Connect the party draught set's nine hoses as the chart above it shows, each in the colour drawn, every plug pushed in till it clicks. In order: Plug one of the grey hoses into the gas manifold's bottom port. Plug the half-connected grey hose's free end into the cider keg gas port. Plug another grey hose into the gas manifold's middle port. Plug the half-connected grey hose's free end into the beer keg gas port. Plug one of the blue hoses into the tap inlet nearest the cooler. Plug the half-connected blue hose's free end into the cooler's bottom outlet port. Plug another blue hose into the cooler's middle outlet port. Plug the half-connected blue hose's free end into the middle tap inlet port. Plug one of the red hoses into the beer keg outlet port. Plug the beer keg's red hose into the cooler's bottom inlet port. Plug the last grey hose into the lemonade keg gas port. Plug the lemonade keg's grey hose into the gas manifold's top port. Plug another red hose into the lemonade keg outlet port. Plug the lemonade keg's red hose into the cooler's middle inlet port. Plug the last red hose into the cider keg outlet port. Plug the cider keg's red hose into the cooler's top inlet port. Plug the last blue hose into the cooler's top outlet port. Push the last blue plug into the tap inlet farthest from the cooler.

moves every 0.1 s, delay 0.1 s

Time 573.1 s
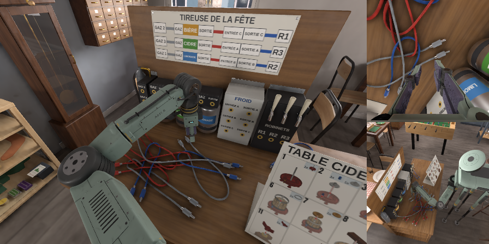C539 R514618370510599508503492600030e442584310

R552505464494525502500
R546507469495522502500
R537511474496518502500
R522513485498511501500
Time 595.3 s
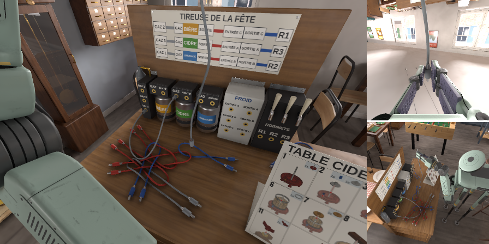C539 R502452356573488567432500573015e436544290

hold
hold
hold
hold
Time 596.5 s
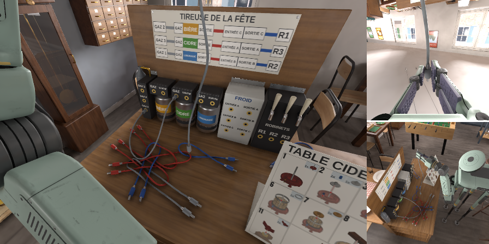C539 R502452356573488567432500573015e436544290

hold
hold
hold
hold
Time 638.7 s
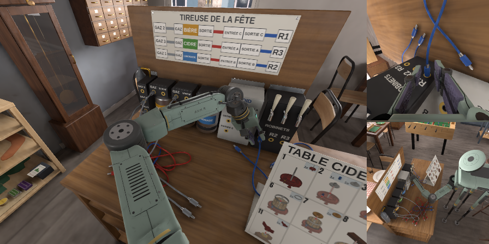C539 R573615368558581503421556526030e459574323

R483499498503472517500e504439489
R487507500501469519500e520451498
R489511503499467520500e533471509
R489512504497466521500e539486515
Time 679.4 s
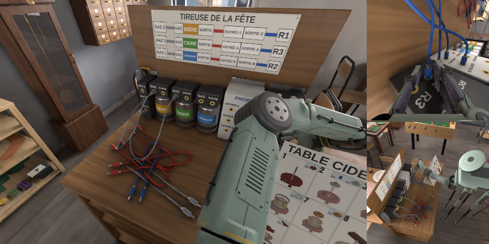C539 R594620364441566548439426527030e544556323

R493477469502493492500
R478471469502486486500e466472504
R465469474502478483500
R457472479503471483500
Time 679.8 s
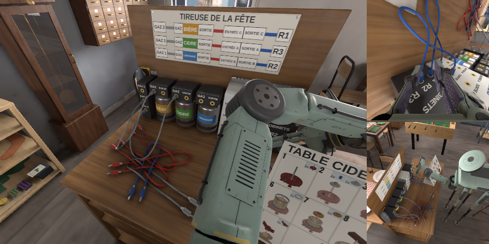C539 R589611352445572543426434516030e537549323

R451481485502465484500e446482505
R448488489501461486500e445486503
R446493492500458487500e443491502
R446497495499457488500e441495499
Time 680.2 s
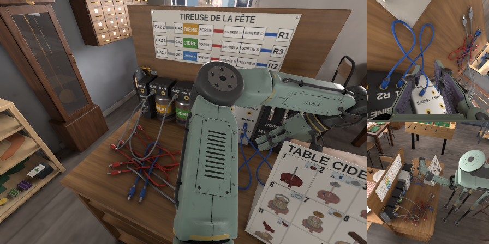C539 R567603346449585515417455468030e509540326

R445502497498456489500e437497495
R444505498498456490500e434502492
R442507498499456490500e427514491
R442509499499456490500
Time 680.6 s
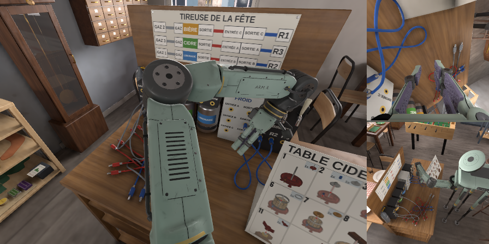C539 R544605344463592486444466424030e481541323

R443512499499458491500
R442514498498459492500
R440517497497460492500
R440518497496461493500e442511458
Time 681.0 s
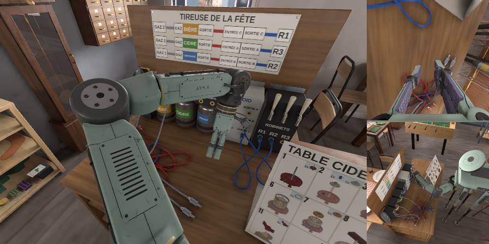C539 R519610344489594469492468406030e453546310

R441521496494464494500e450513458
R440524496493466494500e455517458
R447525498493472494500e465520466
R457524501493478496500
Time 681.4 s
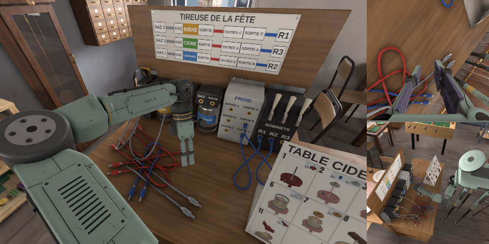C539 R496620343515591461533459415030e434553294

R473520504496488498500
R484515506498495499500
R494508505
hold
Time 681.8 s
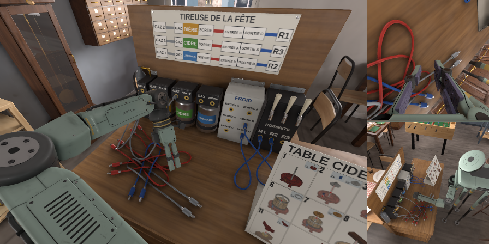C539 R488626344522589459541454421030e430558291

R500500500
hold
R500500500500500501488
hold
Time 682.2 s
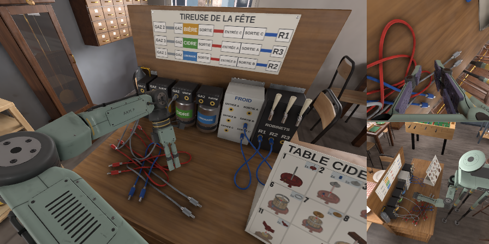C539 R488626345521589460541454421030e431558292

R500500500500500500500
hold
hold
hold
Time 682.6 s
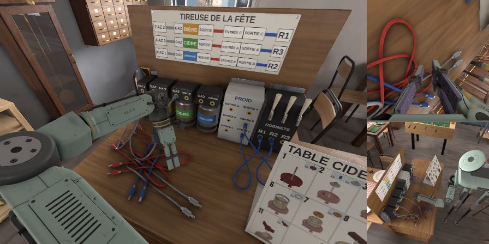C539 R488626345521589460541454421018e431558292

R500508501
R499515503
R499517503
R498513503499500499500
R498509503
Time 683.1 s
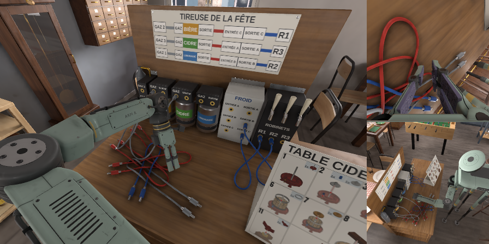C539 R487631345521589459541454421018e430562293

R498507504
R499504504501500501500
R498504505502500501500
R497503505506500503500
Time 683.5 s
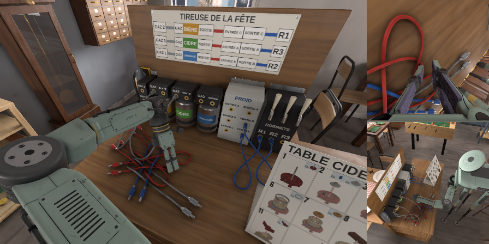C539 R487634347521589459541454422018e431563294

R497504504509500505500
R499503501513500507500
R500503499515500508500e496481484
R501503498516500509500
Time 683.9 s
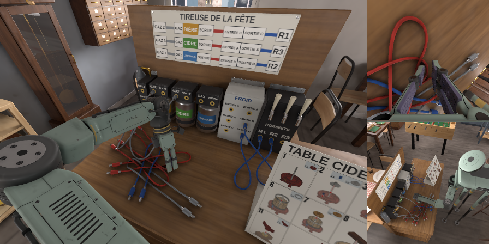C539 R486635348515595472544468416017e429558290

R501503498516500509500
R501503498516500508500
R501503497515500507500e496491485
R501502498509500505500
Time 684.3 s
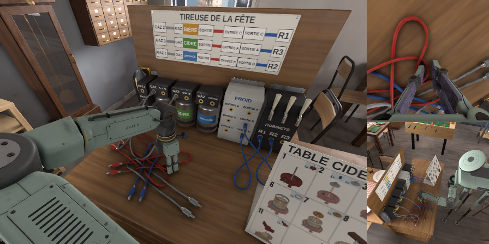C539 R486636347503600495546494411018e428552283

hold
R500500501500500500500
R500500500
R500500500500500500482
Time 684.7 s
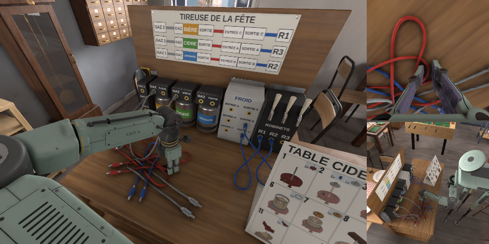C539 R487637347500600500546500411018e428552282

hold
hold
hold
hold
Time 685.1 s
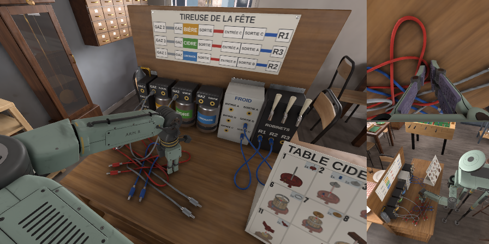C539 R487637347500600500546500411007e428552283

hold
hold
hold
hold
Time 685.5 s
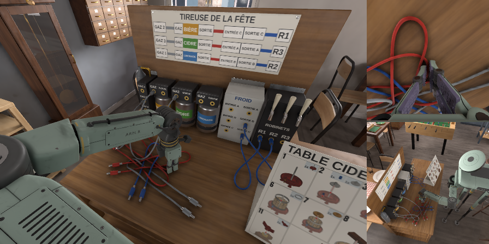C539 R487637347500600500546500411006e428552283

hold
R500493500
R500484500501501500500
R499467501503503501500e497496490
R499453501504504501500e496497487
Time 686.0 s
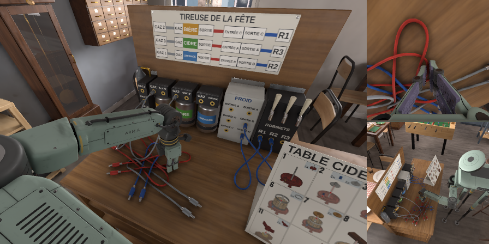C539 R486632347500600501545501411006e428550280

R499444501504505501500e496499488
R499441501504506503500e498498492
R499440502505510506500e502490495
R498439502507514509500e502492498
